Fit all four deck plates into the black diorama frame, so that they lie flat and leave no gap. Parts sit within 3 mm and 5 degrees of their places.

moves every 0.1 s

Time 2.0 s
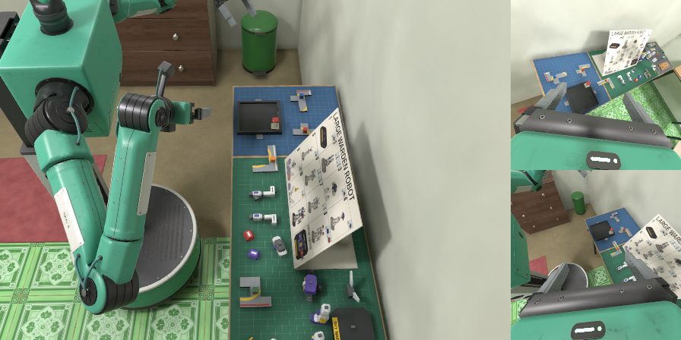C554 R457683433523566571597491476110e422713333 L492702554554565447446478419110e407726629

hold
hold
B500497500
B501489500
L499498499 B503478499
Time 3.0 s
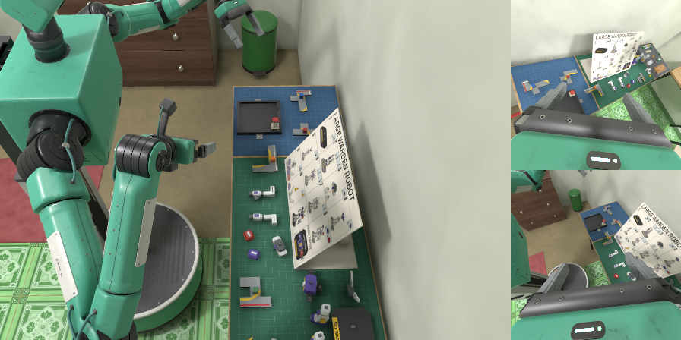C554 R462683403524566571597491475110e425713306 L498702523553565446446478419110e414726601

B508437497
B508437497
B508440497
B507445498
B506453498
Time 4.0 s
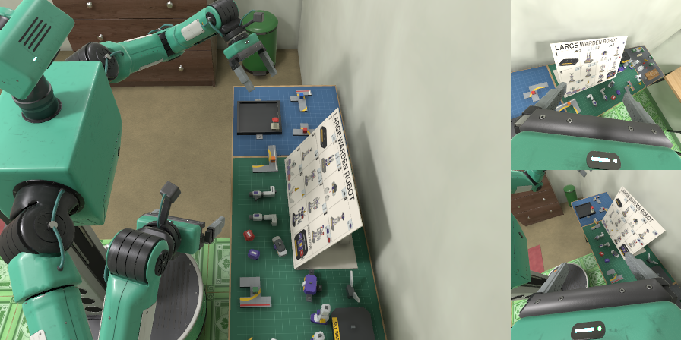C554 R468683358525566571596491474110e431712259 L506702478553565446445478420110e423726555

hold
hold
hold
hold
hold
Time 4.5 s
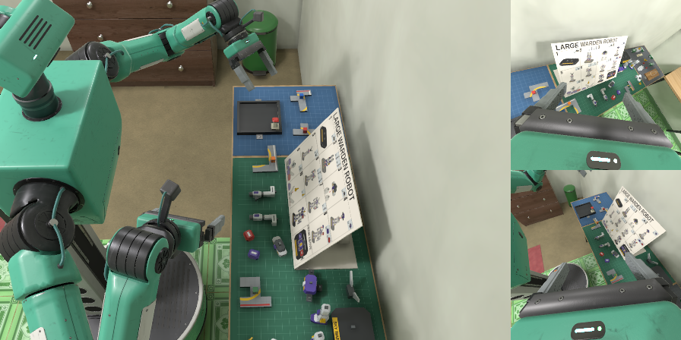C554 R468683358525566571596491474110e431713259 L506702478553565445444478420110e423726555

hold
L499513501501498501460
L501529501503495502460
L502542501506492503460
L502550501507489504464
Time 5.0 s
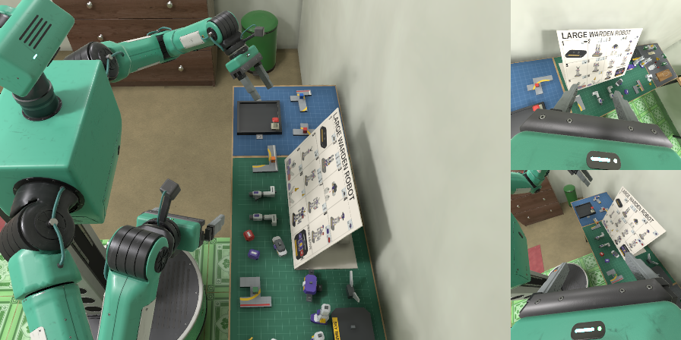C554 R468683359525566571596491474110e431713259 L507716479555570454453481414058e420728555

L501553502508487506500
L501552502509485507500
L501551502509485507500e503518487
L501550502508485508500e505521485
L500550502507485509500
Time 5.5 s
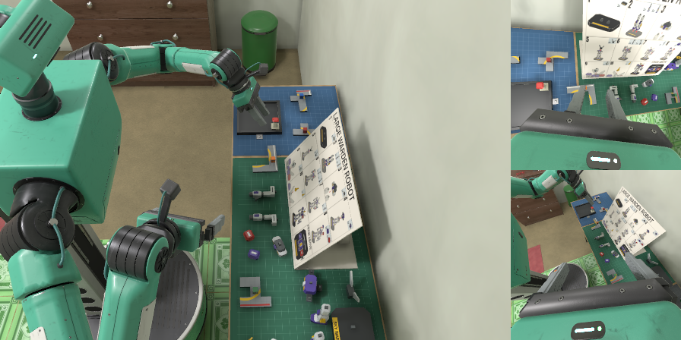C554 R468683359525566571596491474110e431713259 L508745480553583481480490402040e418736551

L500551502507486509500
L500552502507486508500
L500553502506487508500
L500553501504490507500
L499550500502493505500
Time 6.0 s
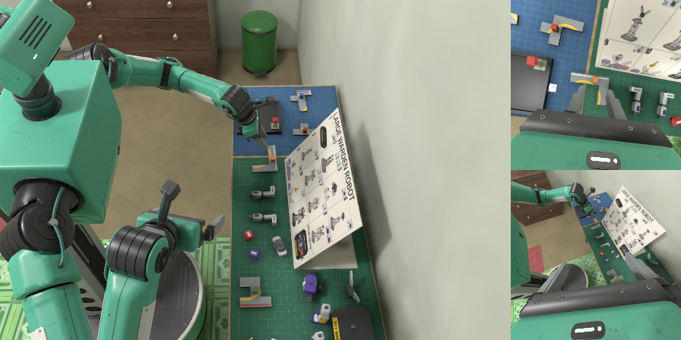C554 R468683359525566571596491474110e431713259 L508774481542591501503499400040e420747542

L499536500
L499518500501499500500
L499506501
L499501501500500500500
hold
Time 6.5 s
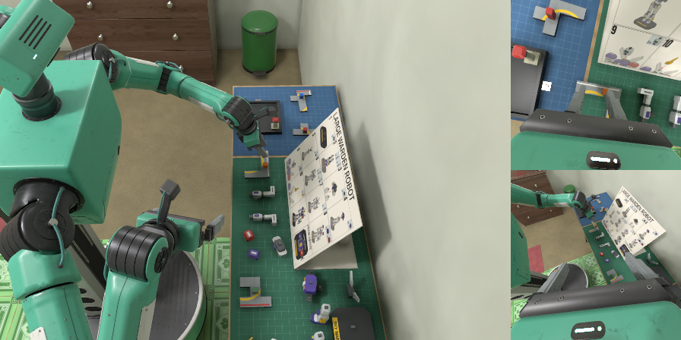C554 R468683359525566571596491474110e431713259 L508782481541591502505500400040e418750540

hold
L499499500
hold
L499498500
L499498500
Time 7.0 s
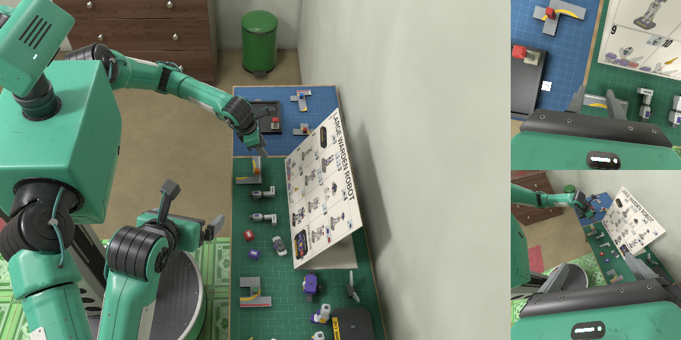C554 R468683359525566571596491474110e431713259 L508781481541591502505500400040e418750540

hold
hold
L493501493
L486503485500501500500
L481504477500502500500
L478504474500502500500
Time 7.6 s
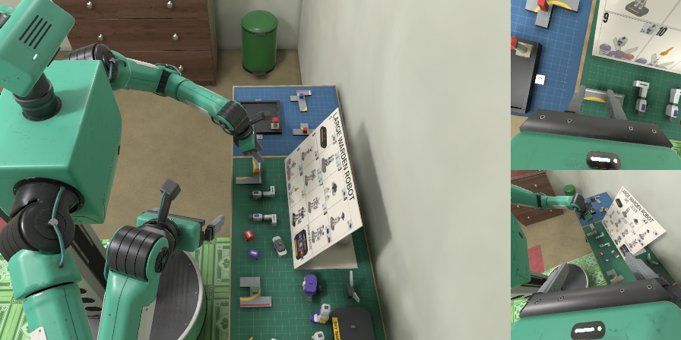C554 R468683359525566571596491474110e431713259 L503783475541591502504500400040e417752538

L480504477
L487506483500501500500
L499517490
L509527498
L510524501
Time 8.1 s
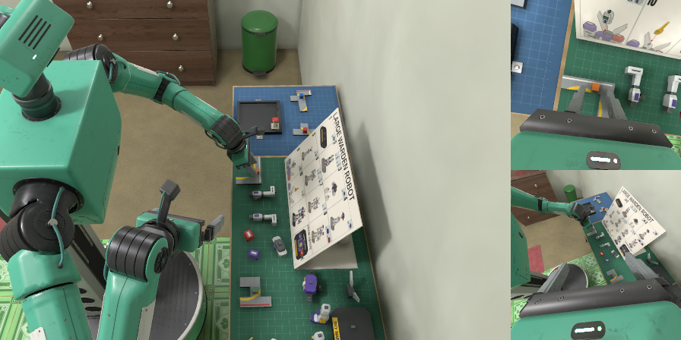C554 R468683359525566571596491474110e431713259 L500790467541591501502500400040e416757533

L506514501
L502506500
hold
hold
L499499501500500500460
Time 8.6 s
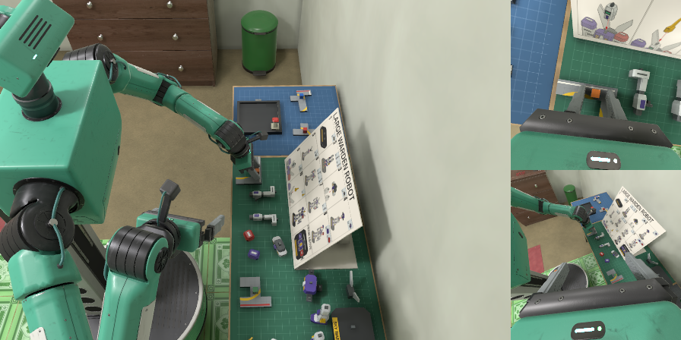C554 R468683359525566571596491474110e431713259 L502794467541591501502500400040e415757532

hold
hold
hold
hold
hold
L499486500
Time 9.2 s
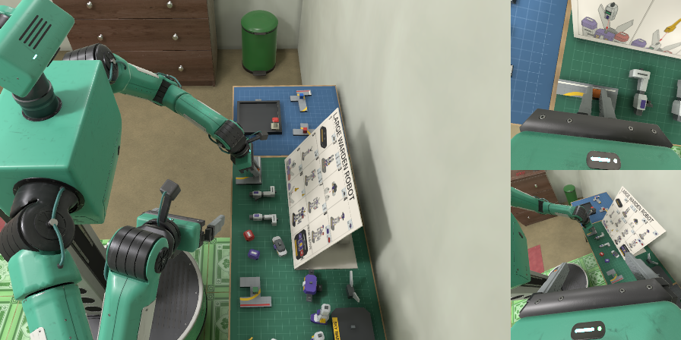C554 R468683359525566571596491474110e431713259 L502795467541591501502500400014e415757533

L499471502500499500500
L500459507500494500500
L501455514500489500500e516489506
L502461523500485500500e517478516
L503472531500483500500e513472522
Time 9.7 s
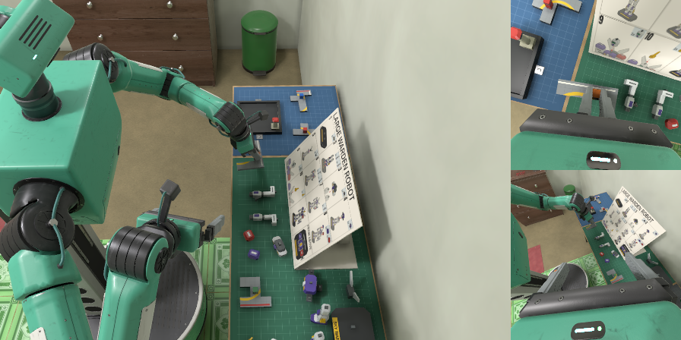C554 R468683358525566571596491474110e431713259 L502775473540591507517500401014e422751537

L504481535500482500500e507475521
L504488535500482500500e503477520
L504494535500482500500e499483515
L503497534500482500500e498484514
L503499532500482500500e499484513
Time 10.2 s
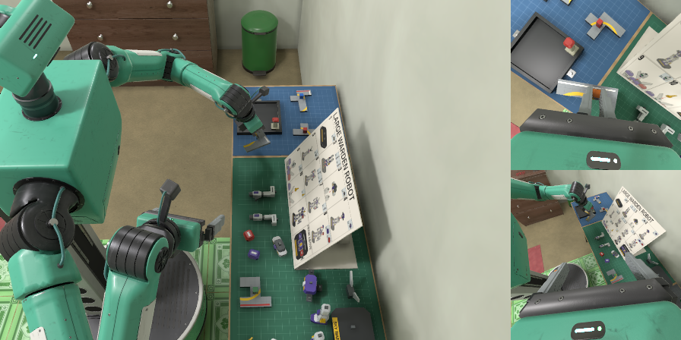C554 R468683359525566571596491474110e431713259 L505770492536591520549500413014e423739547

L503499532500482500500e499488509
L502500530500482500500e499491507
L502500531500482500500e500486510
L502499530500482499500e501488507
L502498530500482500500e500492505
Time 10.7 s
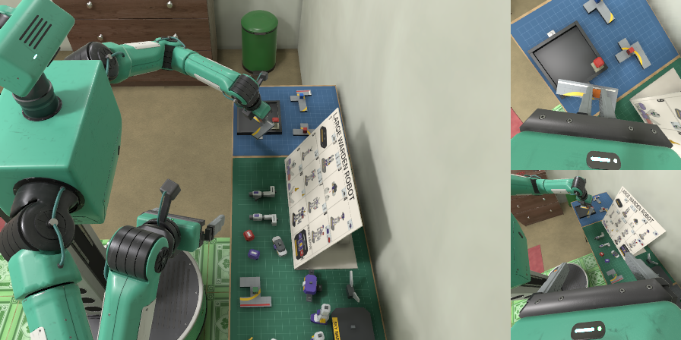C554 R468683359525566571596491474110e431713259 L507770509527591531575500434014e422732552

L502499530500482500500e502489506
L502499531501482500500e502487507
L502499532500482500500
L502500532500482500500
L502501533500482500500
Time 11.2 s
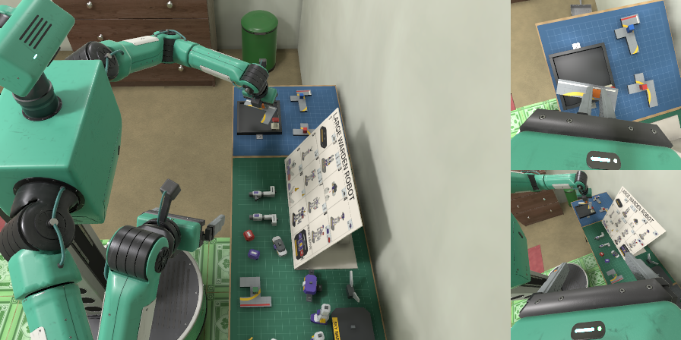C554 R468683359525566571596491474110e431713259 L508770526515591538593500464014e422728555

L503503535500482500500e502493503
L503507537501482500500e503488505
L504511539501483499500
L503522537500485499500
L502530531500489500500
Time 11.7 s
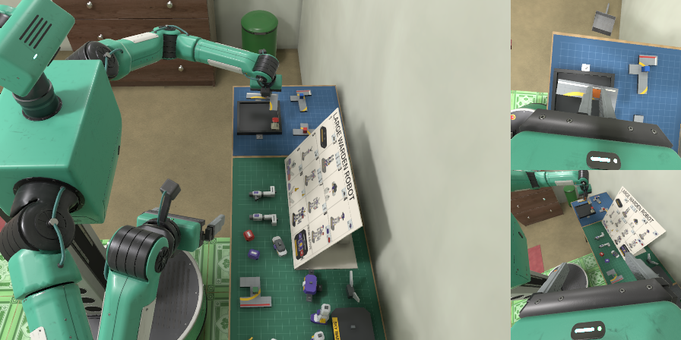C554 R468683359525566571596491474110e431713259 L510776546502591541600500496014e422725556

L501526518500494500500
L500516506
L499506500
hold
hold
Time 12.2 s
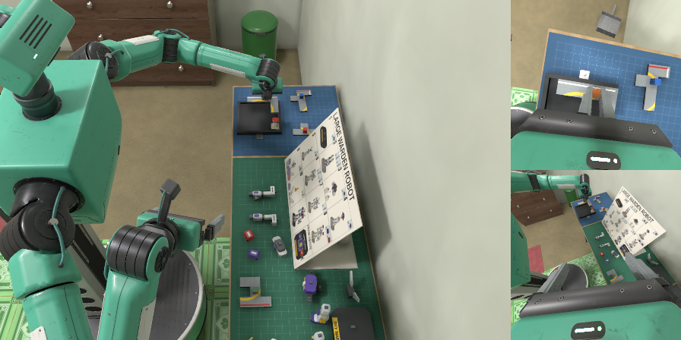C554 R468683359525566571596491474110e431713259 L511784551500591541600500501014e422727555

hold
L499504498501500500500
L498509496
L498511497
L498510499
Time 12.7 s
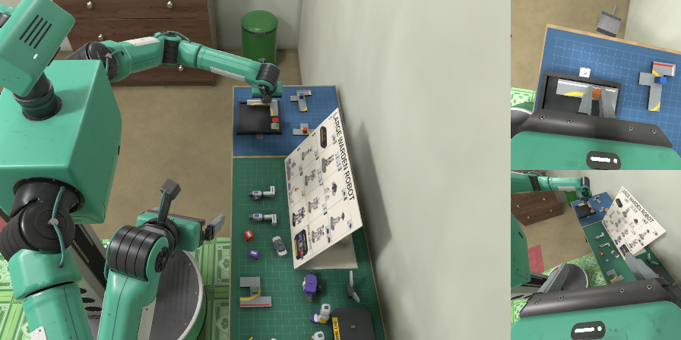C554 R468683359525566571596491474110e431713259 L511788550500591542600500501014e422729554

L499508500
L499507500
L500505501
L500504501
L500502501
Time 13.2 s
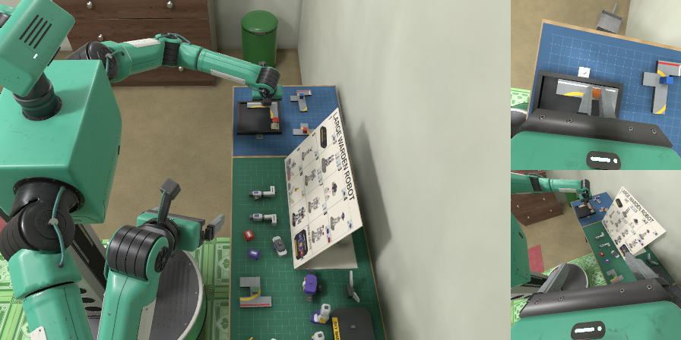C554 R468683359525566571596491474110e431713259 L511792550500591542600500501014e422730553

hold
L500499500500499500500
hold
hold
hold
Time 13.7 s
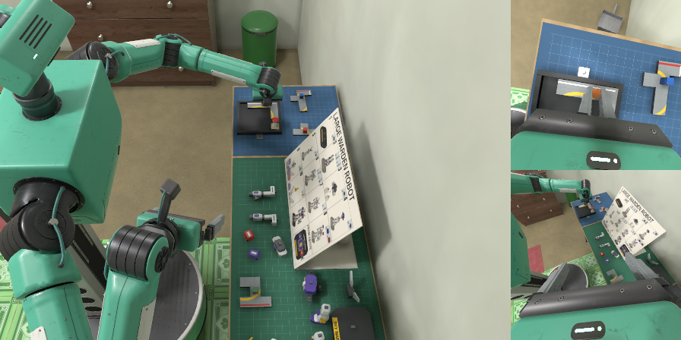C554 R468683359525566571596491474110e431713259 L511792551499591542600500502014e423730553

L499499500500500500526
hold
hold
L499500500
hold
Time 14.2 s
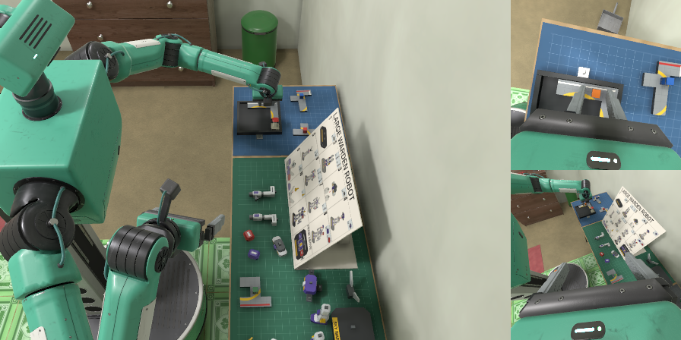C554 R468683359525566571596491474110e431713259 L511793551499591542600500502040e423730553

hold
hold
L500485500
L501472501500501500500
L507473504500507500500
L512482506500514500500
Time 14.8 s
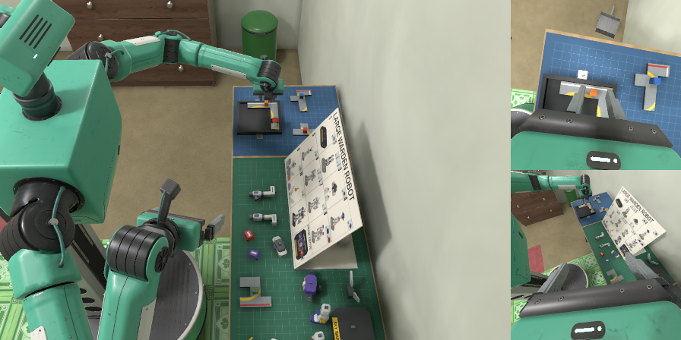C554 R468683359525566571596491474110e431713259 L513784551501591542600500497040e423727554

L513489506501517500500
L512493505501518499500
L511495505500519499500
L509496505500519500500
L509496504501519499500
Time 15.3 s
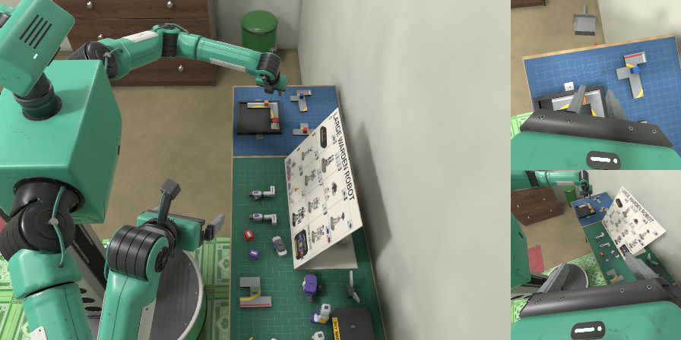C554 R468683359525566571596491474110e431713259 L519781555515591540593500464040e422723557

L509497503501519499500
L509497503500519499500
L509497502500519499500
L508497503501518500500
L508497503501519500500
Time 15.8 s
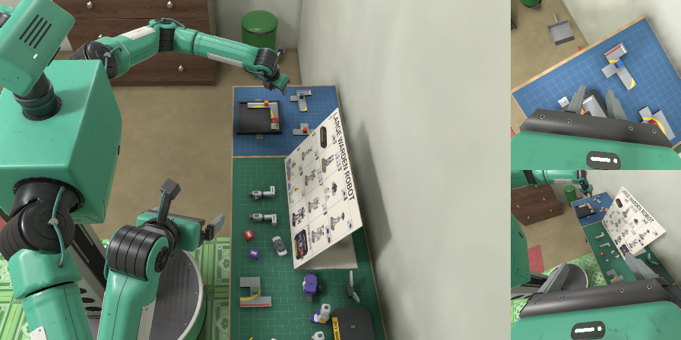C554 R468683359525566571596491474110e431713259 L525780556529590533575500433040e419719560

L509497502500519499500
L508497502500519499500
L508497502500519499500
L508498502500519499500
L509498502500519499500
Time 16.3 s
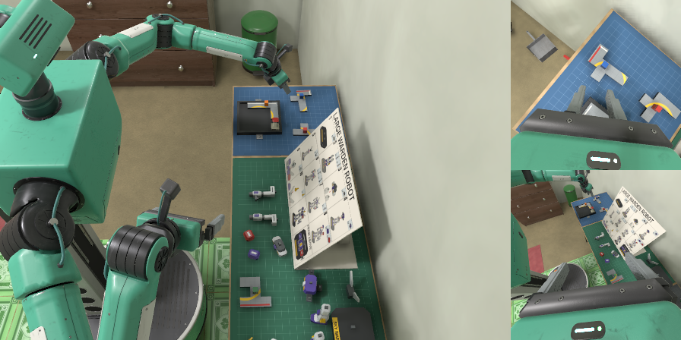C554 R468683359525566571596491474110e431713259 L530779558539590520546500411040e417717561

L509498503501518499500
L510498503501518499500
L511498503500519499500
L516499506500517499500
L519502508500514499500
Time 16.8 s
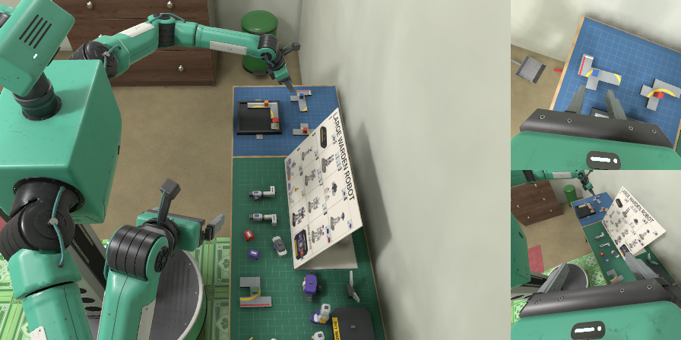C554 R468683359525566571596491474110e431713259 L537779560545589506514500401040e420717561

L515506506500508500500
L508508504
L503505502
hold
hold
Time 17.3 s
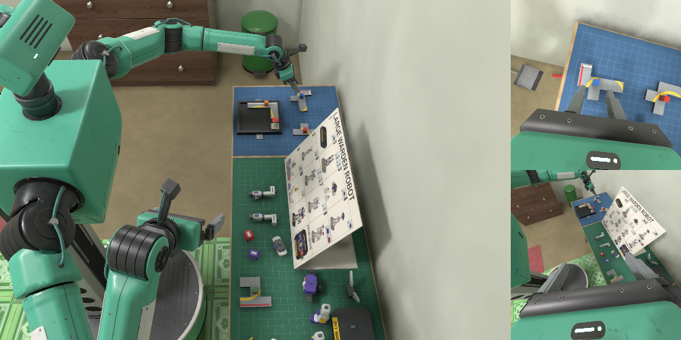C554 R468683359525566571596491474110e431713259 L542782562545589503507500400040e425719558

hold
L504509500
L509519500
L511524499
L511523500
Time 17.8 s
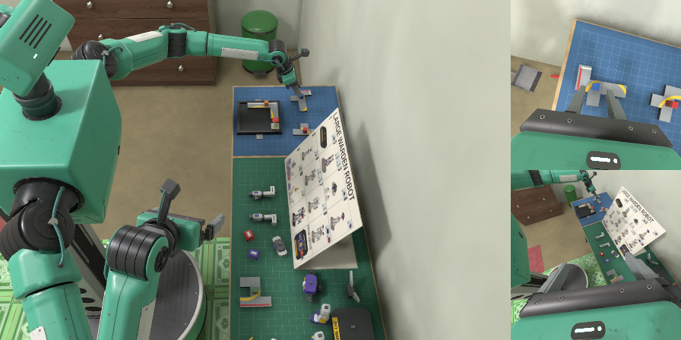C554 R468683359525566571596491474110e431713259 L545789562545589503507500400040e429723554

L508516500
L504508499
L501502500
L499500500
hold
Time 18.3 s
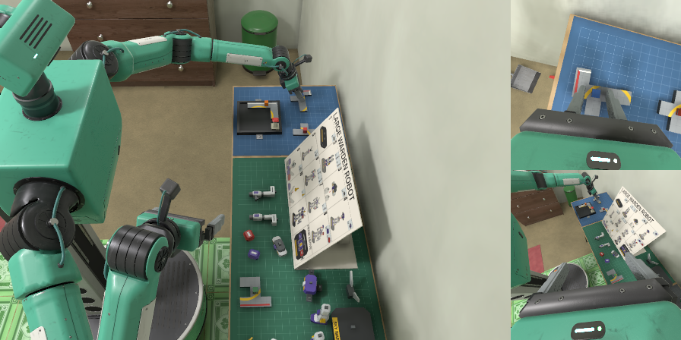C554 R468683359525566571596491474110e431713259 L547794563545589503507500400040e432725551

L499499499500501500460
hold
hold
hold
hold
hold
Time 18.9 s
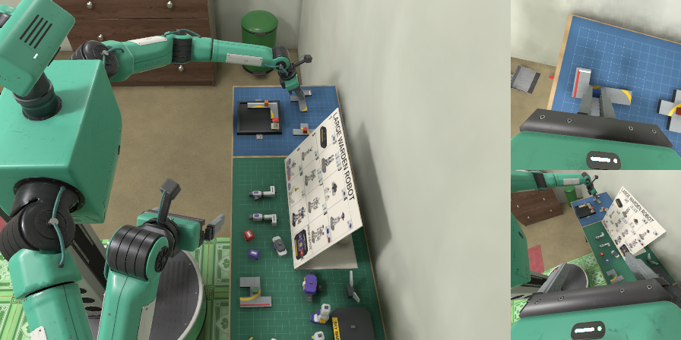C554 R468683359525566571596491474110e431713259 L547794562545589502506500400014e432726551

L499484500
L496471499500499500500
L487470496500493500500
L479478492500486500500
L477485491500483500500
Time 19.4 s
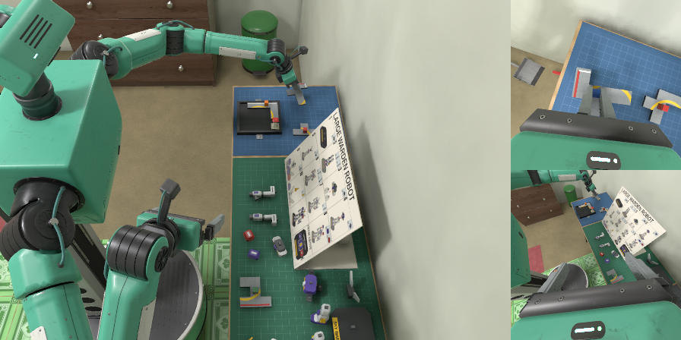C554 R468683359525566571596491474110e431713259 L542783560545589509520500402014e426720556

L478491492500482500500
L480495493500481500500
L481497493500481500500
L482497494500481500500
L482497495500481500500
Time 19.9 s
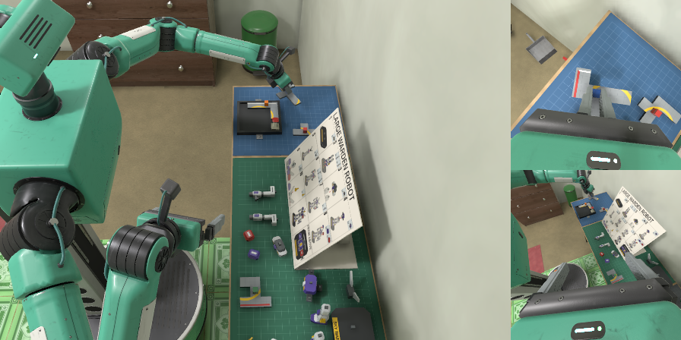C554 R468683359525566571596491474110e431713259 L531781557539589524552500415014e420719560

L482497494500481500500
L482498494500481500500
L482499494500481500500
L483499494499481500500
L482498494499481500500
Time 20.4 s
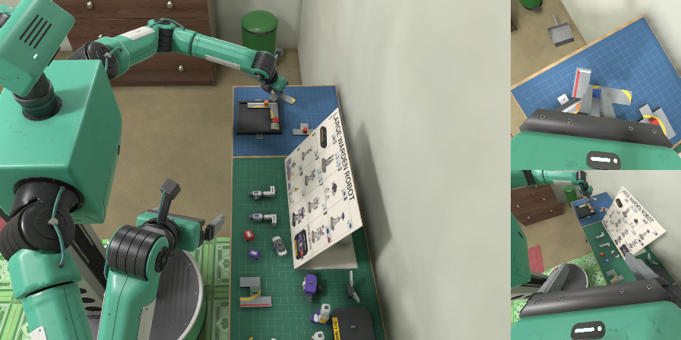C554 R468683359525566571596491474110e431713259 L522780554528589536579499439014e418720560

L482498494500481500500
L481499493500481500500
L481499493500481500500
L480499493500481501500
L480499492500481501500
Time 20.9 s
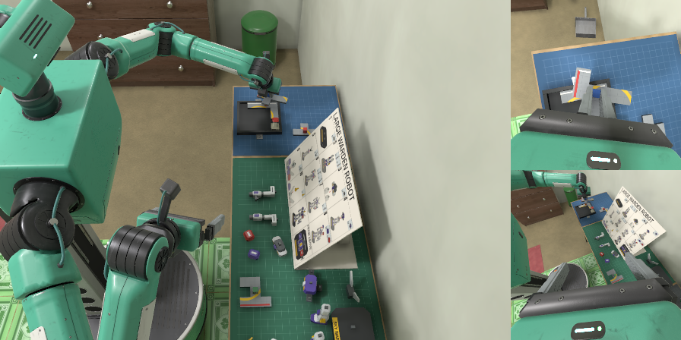C554 R468683359525566571596491474110e431713259 L512780550514589544596500471014e418723559

L478499491500481500500
L476500490500481500500
L471503488500484500500
L468506486500487500500
L475507490500492500500
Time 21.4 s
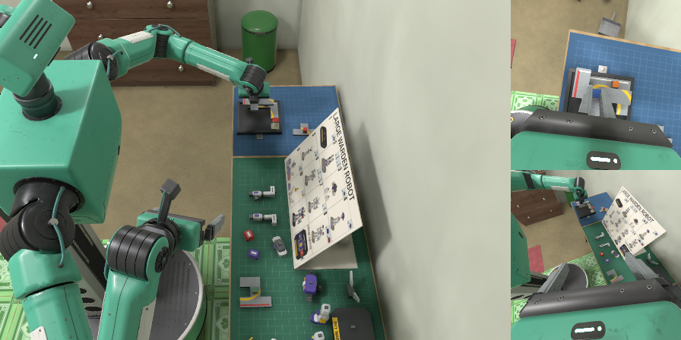C554 R468683359525566571596491474110e431713259 L498782544501589546600499500014e415725558

L486508494
hold
L499501499
hold
L499499500
L499500500
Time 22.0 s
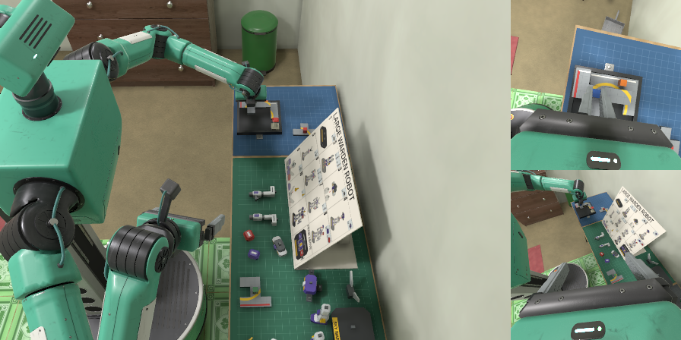C554 R468683359525566571596491474110e431713259 L496784543500589546600499501014e413726559

L499504500
L500508499501500501500
L500508499
L499507499
L499506500
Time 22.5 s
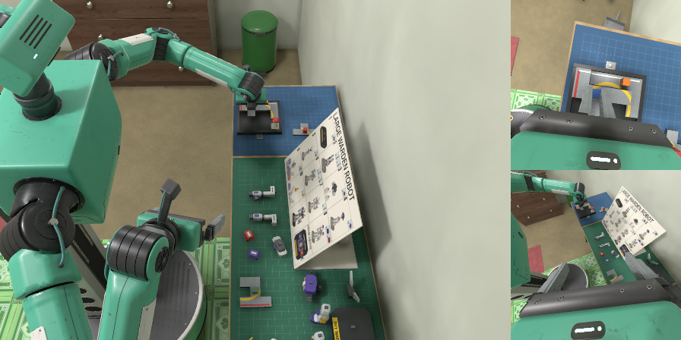C554 R468683359525566571596491474110e431713259 L496788543499588547600501501014e414727557

L499505500
L499503500
hold
hold
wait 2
L499500500500500499500
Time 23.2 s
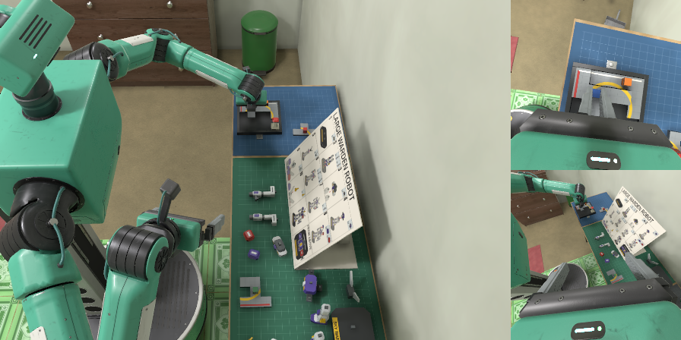C554 R468683359525566571596491474110e431713259 L496790543499588547600500501014e414728557

hold
L499501500
L499501499
L499501499
L499501500
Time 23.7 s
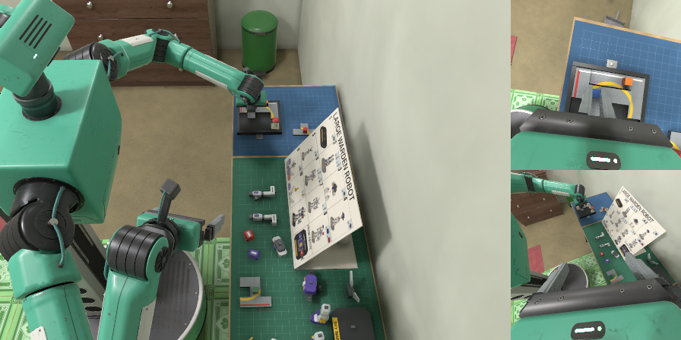C554 R468683359525566571596491474110e431713259 L496791543500588547600500501014e413728557

L499502500
L499502500
L499503501
L499502502
hold
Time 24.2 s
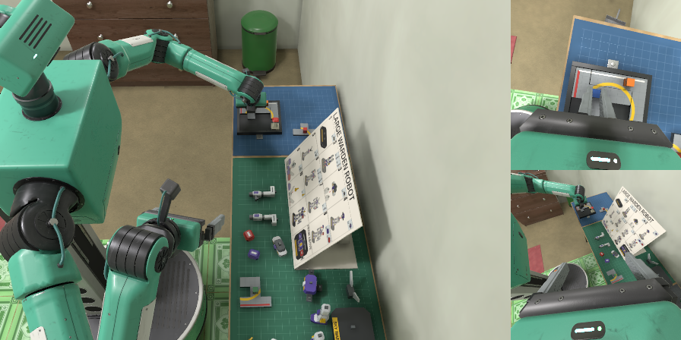C554 R468683359525566571596491474110e431713259 L496792543500589547600500501014e413729557

hold
hold
L499500500500500500526
Le503497501
hold
L499499500
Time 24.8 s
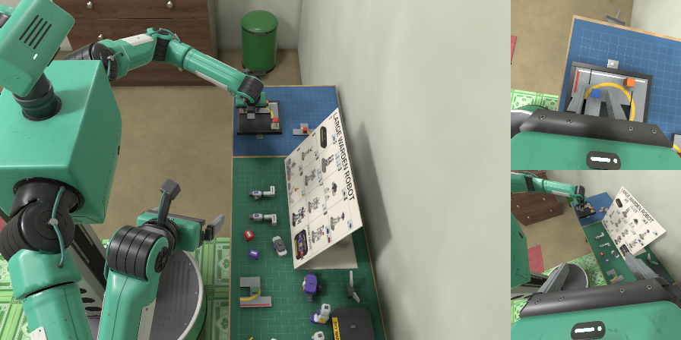C554 R468683359525566571596491474110e431713259 L496792543500589546600500501040e414728557

hold
hold
L500486500
L502473499500501500500
L510474494500506500500
L518482489500513500500
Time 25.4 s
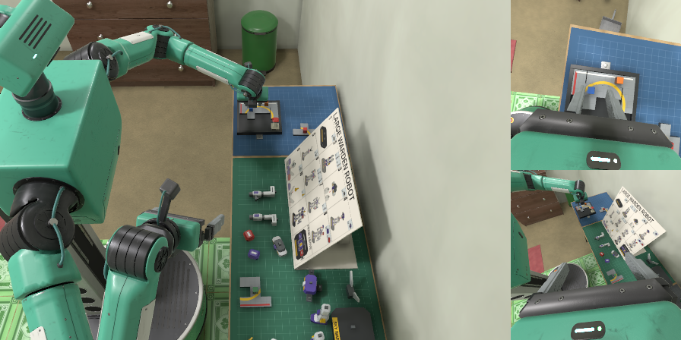C554 R468683359525566571596491474110e431713259 L499784541503589546600500495040e415725558

L521489488500517500500
L518493490500518500500
L516495492499518500500
L515495492499518499500
L514496492500518499500
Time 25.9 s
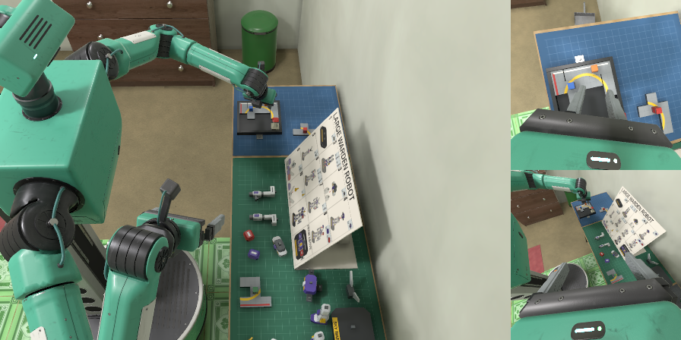C554 R468683359525566571596491474110e431713259 L509780536518589542592500462040e418724558

L514497492500518500500
L514497492500519500500
L513497492500519500500
L512497492500518500500
L512498492499518500500
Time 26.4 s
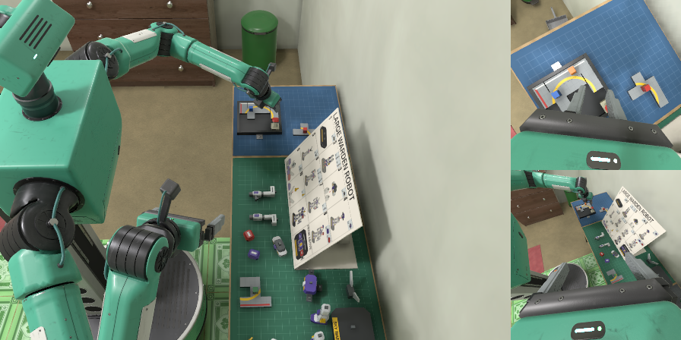C554 R468683359525566571596491474110e431713259 L517780532531589534574500432040e419723558

L512498492499518500500
L512497492500518499500
L512497491500518499500
L512498491500518500500
L513498492500518500500
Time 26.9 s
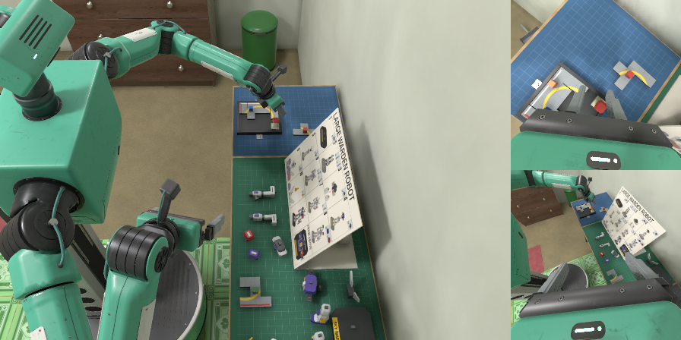C554 R468683359525566571596491474110e431713259 L524779528540589521546500411040e420721559

L513498491500519500500
L513498490500519500500
L513498490500518500500
L514498490500518500500
L516499488500518500500
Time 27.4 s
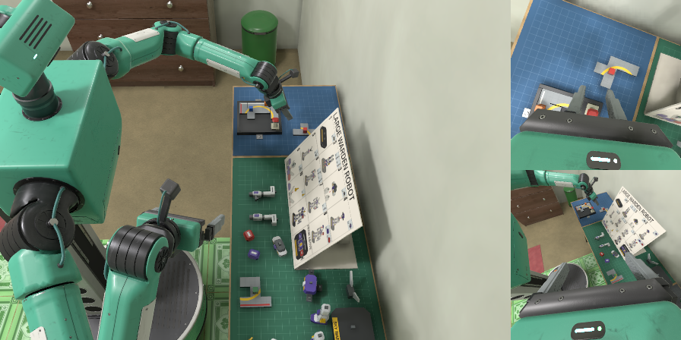C554 R468683359525566571596491474110e431713259 L532779522544589506513500401040e423721558

L522501485500516500500
L525504484500513500500
L519506488500508500500
L509507494
hold
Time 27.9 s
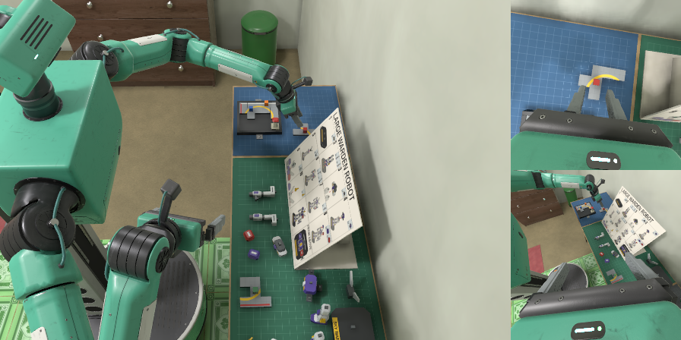C554 R469683359525566571596491474110e431713259 L542782516544590499497500400040e431724552

L499500500
hold
hold
L505510499
L510520499499499500500
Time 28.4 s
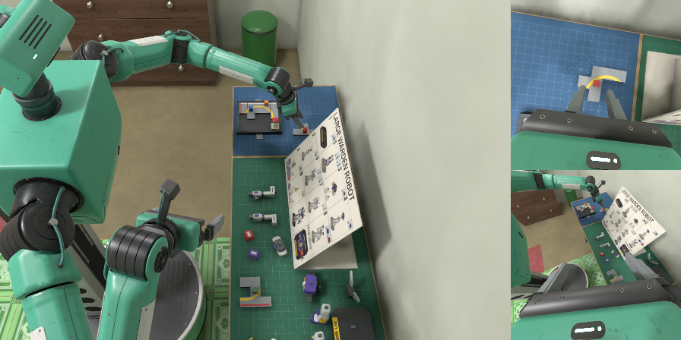C554 R468683359525566571596491474110e431713259 L543785516544590499497500400040e432725551

L512525498
L511524499
L507517498
L503509499
L501503500
